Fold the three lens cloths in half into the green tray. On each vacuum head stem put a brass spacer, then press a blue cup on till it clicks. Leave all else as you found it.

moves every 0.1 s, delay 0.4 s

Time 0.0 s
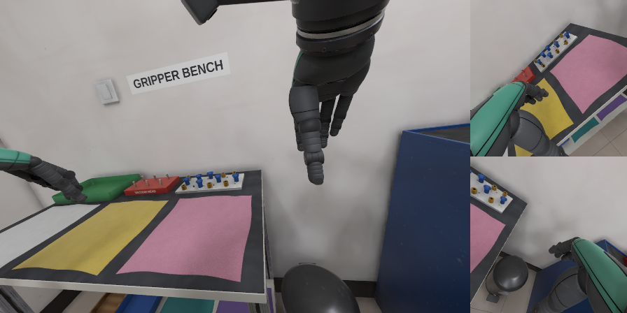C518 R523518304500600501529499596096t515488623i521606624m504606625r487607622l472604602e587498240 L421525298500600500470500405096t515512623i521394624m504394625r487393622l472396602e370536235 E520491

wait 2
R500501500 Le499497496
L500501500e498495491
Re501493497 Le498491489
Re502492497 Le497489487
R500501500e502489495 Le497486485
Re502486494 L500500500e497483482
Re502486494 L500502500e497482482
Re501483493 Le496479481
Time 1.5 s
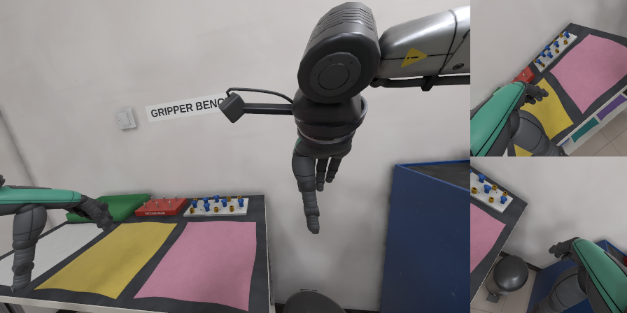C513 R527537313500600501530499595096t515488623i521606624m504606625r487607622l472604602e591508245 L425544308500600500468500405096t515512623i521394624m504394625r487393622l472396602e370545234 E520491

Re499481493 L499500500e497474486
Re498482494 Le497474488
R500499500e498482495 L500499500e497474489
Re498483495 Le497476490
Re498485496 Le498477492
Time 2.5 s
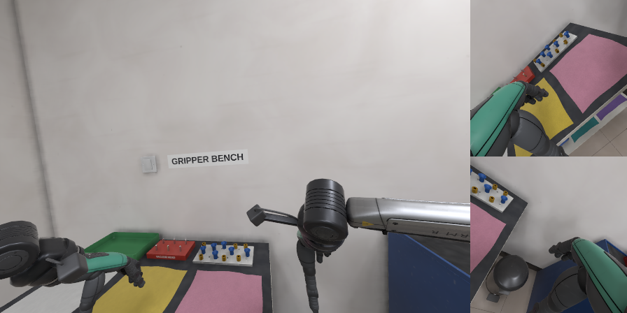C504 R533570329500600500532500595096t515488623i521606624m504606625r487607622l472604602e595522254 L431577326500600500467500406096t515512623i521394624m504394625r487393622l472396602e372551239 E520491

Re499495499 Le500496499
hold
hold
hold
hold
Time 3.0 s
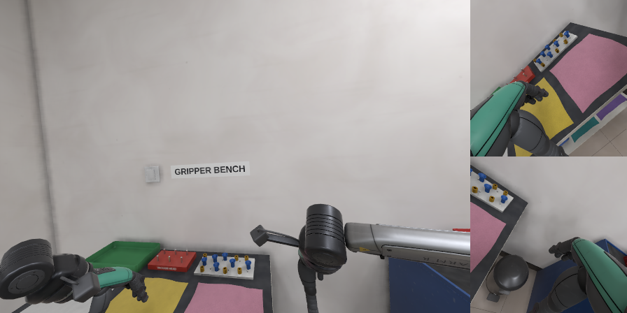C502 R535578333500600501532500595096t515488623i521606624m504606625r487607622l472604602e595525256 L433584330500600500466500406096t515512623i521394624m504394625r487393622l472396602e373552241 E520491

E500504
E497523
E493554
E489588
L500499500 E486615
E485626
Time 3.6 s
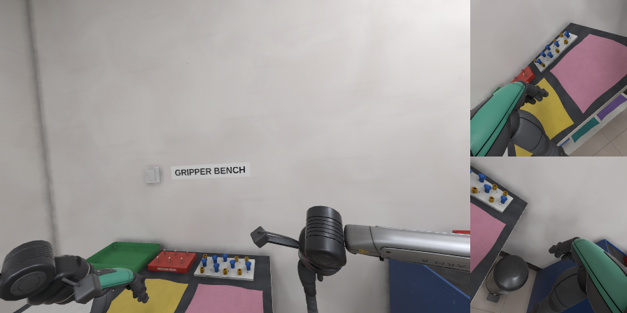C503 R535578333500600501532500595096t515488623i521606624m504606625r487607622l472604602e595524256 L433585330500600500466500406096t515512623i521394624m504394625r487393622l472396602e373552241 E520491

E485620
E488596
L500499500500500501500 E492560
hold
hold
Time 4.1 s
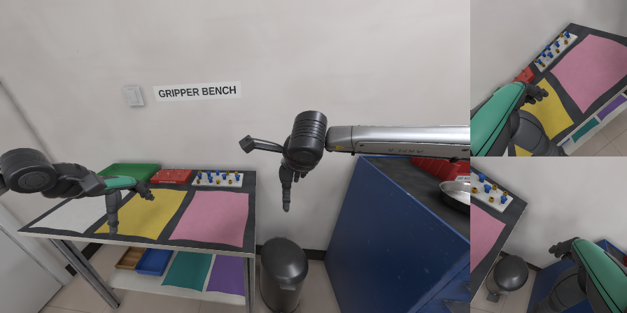C531 R529567337500600501526499597096t515488623i521606624m504606625r487607622l472604602e594513263 L427574327500600500472500404096t515512623i521394624m504394625r487393622l472396602e373541235 E516520

hold
hold
hold
hold
hold
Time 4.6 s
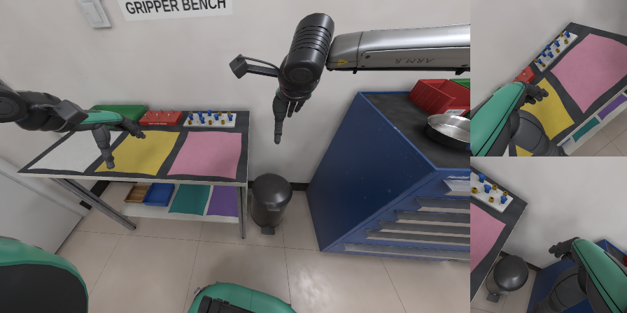C547 R526562341500600501523499597096t515488623i521606624m504606625r487607622l472604602e593508270 L424568328499600500476500403096t515512623i521394624m504394625r487393622l472396602e373535234 E514535

B504506503
B510516507
B516529511
B521539516
B527547520
B530553522
B531556523
B531556523
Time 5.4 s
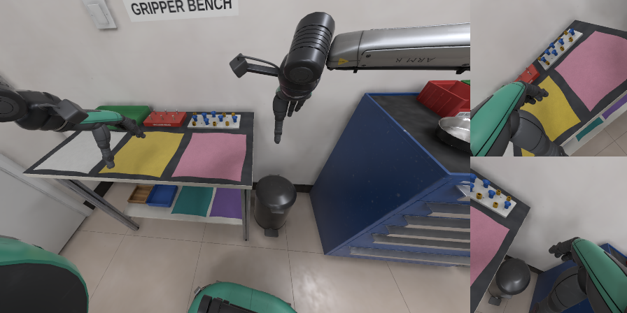C547 R525561341499600501523499597096t515488623i521606624m504606625r487607622l472604602e590508273 L424567328499600501476500403096t515512623i521394624m504394625r487393622l472396602e370536236 E514535

B530554523
B528549520
B523540517
B517530513
B511519508
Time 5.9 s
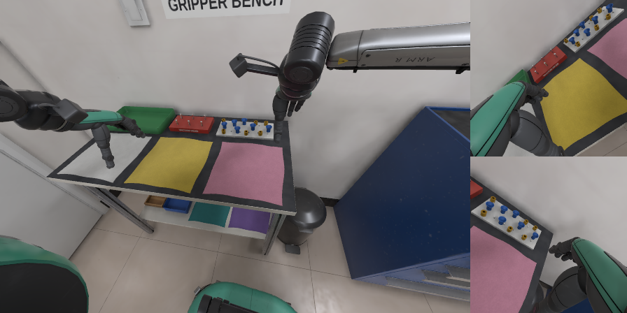C547 R526562341500600501523500597096t515488623i521606624m504606625r487607622l472604602e593508270 L424568328499600500476500403096t515512623i521394624m504394625r487393622l472396602e373535234 E514535

hold
hold
hold
hold
hold
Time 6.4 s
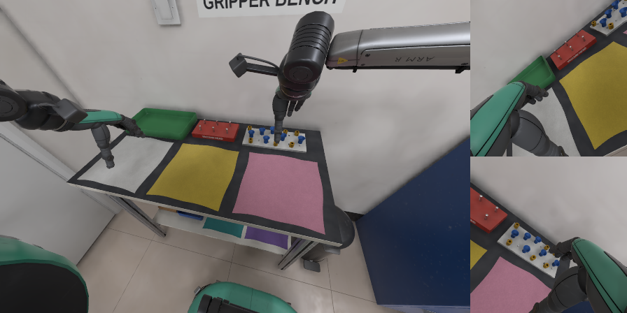C547 R526562341500600500523500597096t515488623i521606624m504606625r487607622l472604602e593508269 L424568328500600500476500403096t515512623i521394624m504394625r487393622l472396602e374535233 E514536

hold
hold
L501499499
hold
hold
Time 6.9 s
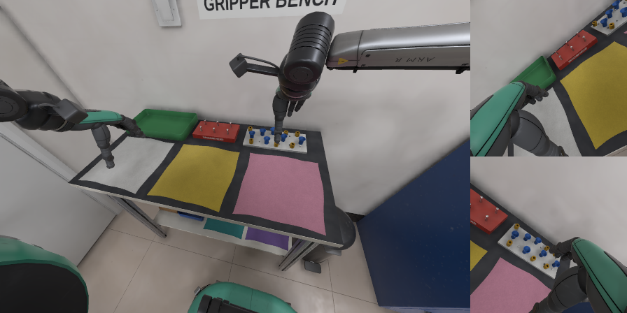C547 R526562341500600501523499597096t515488623i521606624m504606625r487607622l472604602e593508270 L424568328499600500476500403096t515512623i521394624m504394625r487393622l472396602e373535234 E514535

hold
hold
Ri501500500r500487501l500497502
Ri502500500m501500500r500460494l502476507
Ri502500500m502500500r502440468l506444494
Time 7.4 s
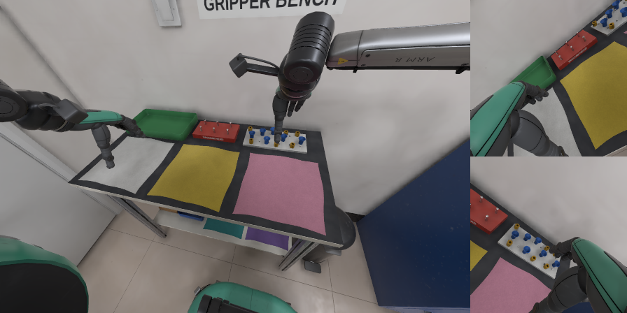C547 R525561341500600501523499597096t515488623i521606624m504606625r487607622l472604602e593508270 L424568328499600500476500403096t515512623i521394624m504394625r487393622l472396602e373535234 E514535

Rm502500500r503451451l507440465
Rr503477455l504464454
Rl501493468
Rr500500492l500501487
Rr500501497l501501495
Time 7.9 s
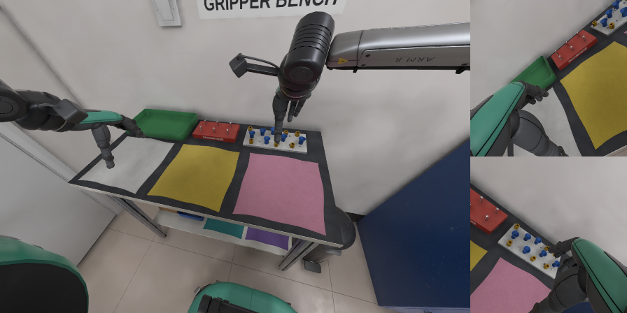C547 R525561341500600501523499597096t515488623i523605624m505606625r487562612l474574609e593508270 L424568328499600500476500403096t515512623i521394624m504394625r487393622l472396602e373535234 E514535

hold
Li501500500r500513502l500503502
Li502500500m501500500r501546492l502524507
Li502500500m502500500r502561468l506556494
Lm502500500r502548450l507560465
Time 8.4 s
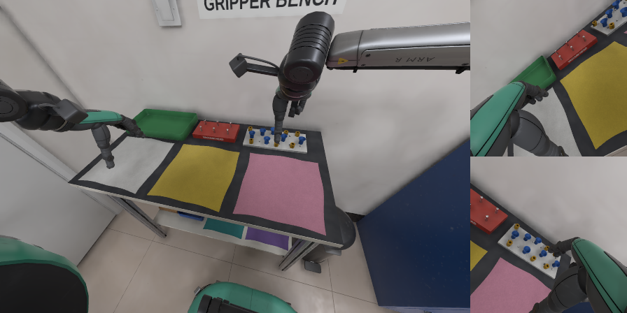C547 R526561341500600501523499597096t515488623i523606624m506606625r490540567l478539562e593508270 L424568328499600500476500403096t515512623i521394624m504394625r487393622l472396602e373535234 E514535

Lr502520459l504536454
Ll501507468
Ll500499487
Rt500501500i500497501m500499500 Lr500499495l501499495
R503502497t500506501i500490501m500493500
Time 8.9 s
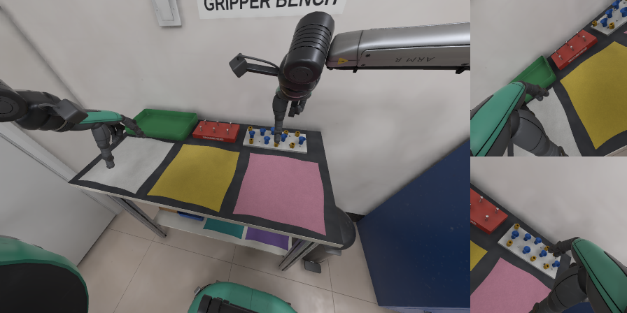C547 R525561341500600501523499597096t515488623i523606624m506606625r490540566l479539560e593508270 L424568328499600500476500403096t515512623i523394624m506394625r489457590l478453595e373535234 E514535

R508505493t500512501i500486501m500488500
R513507490500499500500t500514501i501488500m500488500
R515508488t500512500i501489500m500488500 Lr500500499
R517510486500498500500t500510500i500496500m500489500
R520513484t500506500i500496500m500495500
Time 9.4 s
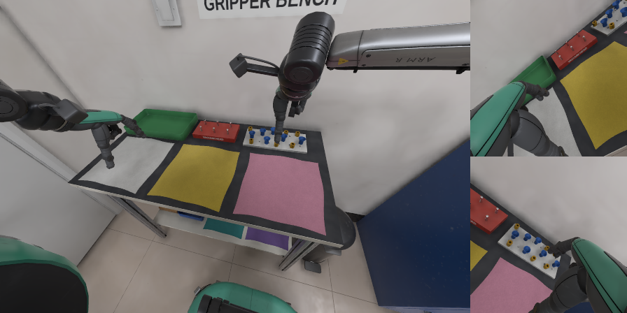C547 R526562340500600501523499597096t515490623i523601625m506604625r490540566l479539560e593508269 L424568328499600500476500403096t515512623i523394624m506394625r490460567l479461560e373535234 E514535

R523515481499498500500t500503500i500499500m500499500
R526516479499498500500t501512500i500494500m500496500r500500498l500500498
R527516479500498500500t500501500i500499500m500499500r499500500l500500499
R527516479500498500500m500499500
R525515480499498500500r500500501l500500501
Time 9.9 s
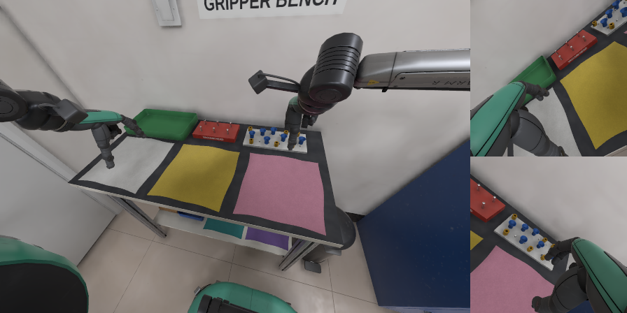C547 R534567334500600501521499598063t515508624i524586626m506586625r490540566l479539560e602510263 L424568328499600500476500403096t515512623i523394624m506394625r490460566l479461560e373535234 E514535

R523514481499498500500
R520513483t500499500
R518511485500499499500
R515509488500499499500
R512508490499499500500e508504484
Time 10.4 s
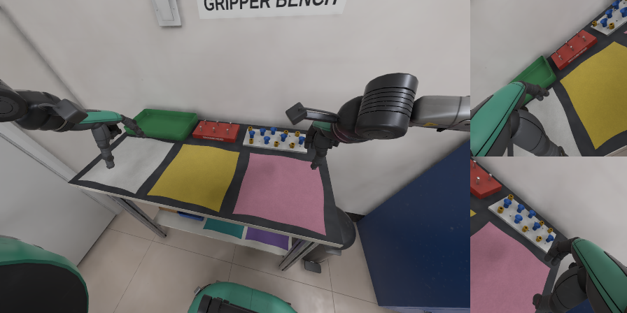C547 R548575324499600501517500599059t515510624i524584626m506584625r490540566l479539559e614516250 L424568328499600500476500403096t515512623i523394624m506394625r490460566l479461560e373535234 E514535

R508505494e504499490
Re502500496
hold
R500500500
hold
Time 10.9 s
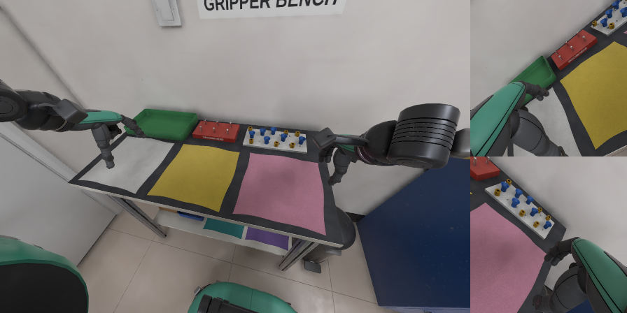C547 R557581316500600500515500599060t515510624i524584626m506584625r490540566l479539560e621520240 L424568328499600500476500403096t515512623i523394624m506394625r490460566l479461560e373535234 E514535

hold
hold
hold
L501501500500500499500
L501501500500499499500
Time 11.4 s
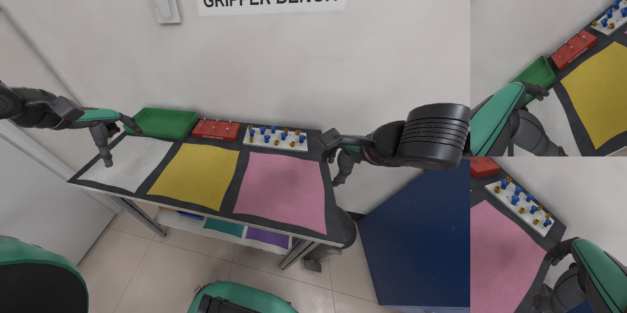C547 R558580315500600500515500599060t515510624i524584626m506584625r490540566l479539560e621519238 L424567328499600500476500403096t515512623i523394624m506394625r490460566l479461560e373535234 E514535

L501502500500499498500
L502502500499499497500e499505500
L502503500499498497500e499508501
L503504501500498496500
L505506501499498496500e502510502
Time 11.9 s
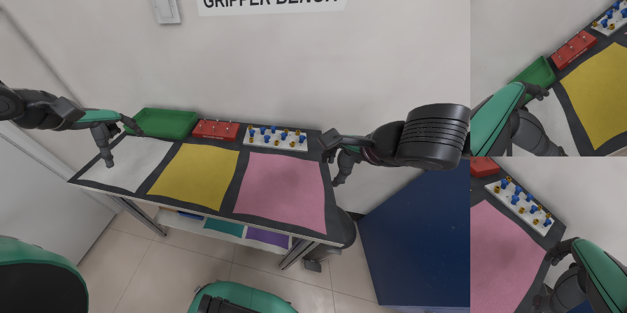C547 R558581315500600500515500599060t515510624i524584626m506584625r490540566l479539560e621519238 L424567328500600500476500403096t515512623i523394624m506394625r490460566l479461560e373535234 E514535

L506505501499497495500e502513503
L508505501499497494500e502513503
L509506501499498494500e502514503
L511506502499498493500e503516505
L513506503498498493500e503517507
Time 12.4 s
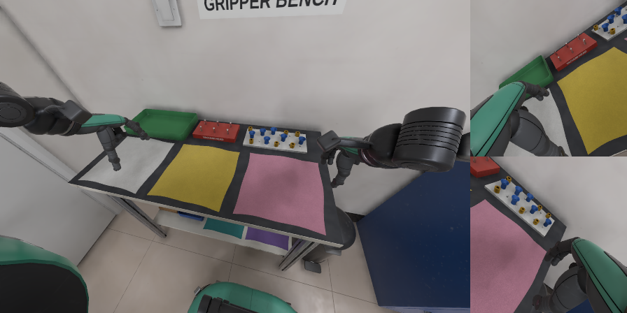C547 R558582316500600500515500599060t515510624i524584626m506584625r490540566l479539560e621520239 L426571328507600499479500402096t515512623i523394624m506394625r490460566l479461560e373540235 E514535

L515506503498499492500e504516508
L518506503498499492500e504516509
L520506503498499492500e505517510
L523505503498500492500e506518512
L525504503498500492500e507518514
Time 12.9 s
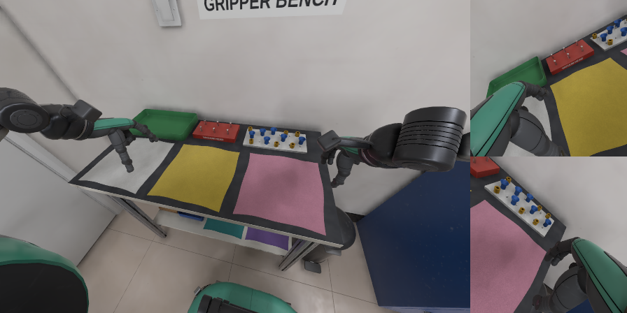C547 R558582316500600500515500599060t515510624i524584626m506584625r490540566l479539560e621520239 L432574329519598496484500401096t515512623i523394624m506394625r490460566l479461560e374548237 E514535

L528503503498501492500e507517515
L531502503498502492500e508517517
L533501503498502493500e509515519
L535500502498503493500e510514521
L536498501499504494500e511512522
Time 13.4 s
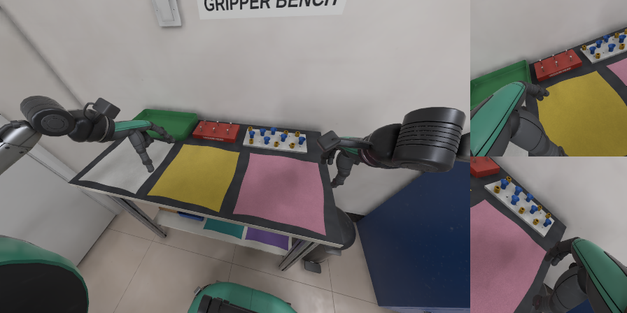C547 R558582316500600500515500599060t515510624i524584626m506584625r490540566l479539560e621520239 L443576331532595493484498401096t515512623i523394624m506394625r490460566l479461560e377556243 E514535

L537497500499504494500e511510523
L538495498499504495500e512508525
L539495497498505496500e513506527
L539494496499506498500e513503528
L537494495500506499500e513499527
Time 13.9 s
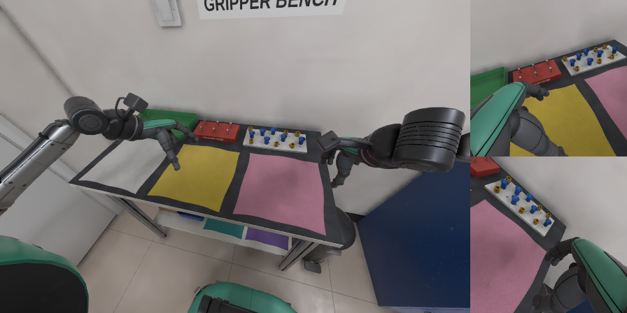C547 R558582316500600500515500599060t515510624i524584626m506584625r490540566l479539560e621520239 L463576332543590487478497402096t515512623i523394624m506394625r490460566l479461560e382563254 E514535

L536495494500505499500e512497526
L534495493500505500500e512493526
L531496492501505502500e512490526
L528496492501505503500e511487525
L526497492502504504500e511485524
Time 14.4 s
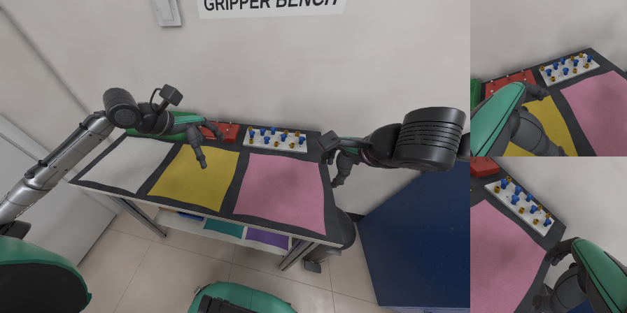C547 R558582316500600500515500599060t515510624i524584626m506584625r490540566l479539560e621520239 L482574330545587481469496405096t515512623i523394624m506394625r490460566l479461560e388565269 E514535

L523498493502504505500e510483522
L519499494502503506500e510481520
L515501495503502506500e508479518
L512502496503502506500e507479516
L509502497503502507500e507478515
